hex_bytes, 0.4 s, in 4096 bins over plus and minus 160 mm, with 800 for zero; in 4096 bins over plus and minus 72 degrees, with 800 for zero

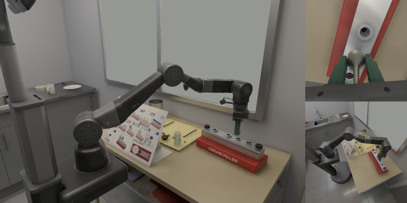R 428 501 994, 0 100 0, 46 0 89, 32. Base. Camera 665, -1 32 95, 100 2 0

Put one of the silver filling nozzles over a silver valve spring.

7B17FB8B68028007E0CDD800800800
